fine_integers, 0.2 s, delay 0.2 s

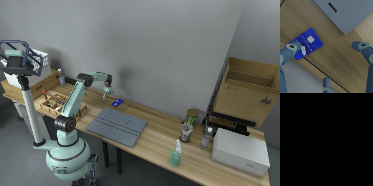R 545 -218 114, 1 -2 -100, 11 99 -2, 116, tips 0 -66 147, 58 33 146, -57 33 147. Base. Camera -970 -589 1329, 80 2 -60, 6 -100 4
54510,-21816,11391,1707,31255,-309,11592,0,-6597,14705,5761,3306,14647,-5674,3271,14704,0,0,0

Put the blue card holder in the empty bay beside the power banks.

59166,-26416,5784,8054,30322,108,11590,0,-6614,14702,5786,3274,14708,-5708,3283,14699,3,-3,1
